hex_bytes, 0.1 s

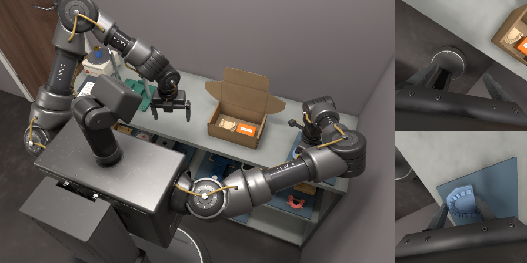R 374 1076 674, 0 100 0, 59 0 81, 63. L -129 903 746, 0 100 0, 100 0 -8, 110. Base. Camera 1123, -3 80 60, 100 4 0

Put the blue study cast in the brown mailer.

89C7F87507FD7EC7EE8B07FA7FB7F68037FE562000800800800
